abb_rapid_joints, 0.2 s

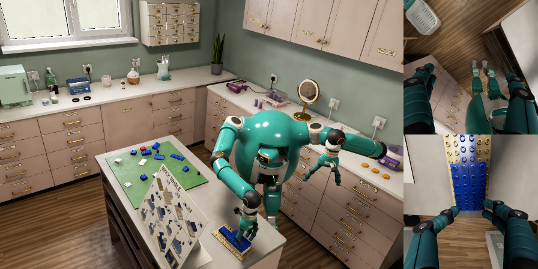R joints 92 35 -62 50 81 -93 -102, 625 -165 75, 0 0 -100, -70 71 0, 42, tips 0 -30 146, 12 29 147, -12 29 147. L joints 99 66 -50 111 -70 110 -18, 399 183 266, 0 0 -100, 0 -100 0, 126, tips 0 75 145, 12 -74 147, -12 -74 147. Torso joints 467. Base. Camera 1511 -339 1105, -86 -4 -50, -8 100 5
T_ROB_R: MoveAbsJ [92.0,35.5,-62.5,50.4,81.3,-93.5,-101.7], vmax, fine, tool0;
T_ROB_R: g_MoveTo 41.6;
T_ROB_R: Set_thumb [0.0,-29.8,145.7];
T_ROB_R: Set_index [11.5,28.8,147.0];
T_ROB_R: Set_middle [-11.5,29.0,146.7];
T_ROB_L: MoveAbsJ [98.7,66.2,-49.8,110.7,-70.4,109.8,-18.0], vmax, fine, tool0;
T_ROB_L: g_MoveTo 126.1;
T_ROB_L: Set_thumb [0.0,75.1,145.4];
T_ROB_L: Set_index [11.5,-74.0,146.6];
T_ROB_L: Set_middle [-11.5,-74.0,146.6];
Set_torso [467.1];
Set_base [0.0,0.0,0.0];

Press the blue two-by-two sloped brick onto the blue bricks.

T_ROB_R: MoveAbsJ [92.6,35.6,-62.2,50.3,81.5,-94.2,-101.7], vmax, fine, tool0;
T_ROB_R: g_MoveTo 41.3;
T_ROB_R: Set_thumb [0.0,-29.5,145.6];
T_ROB_R: Set_index [11.5,29.3,147.1];
T_ROB_R: Set_middle [-11.5,29.1,146.9];
T_ROB_L: MoveAbsJ [98.6,66.2,-49.8,110.7,-70.4,109.8,-18.1], vmax, fine, tool0;
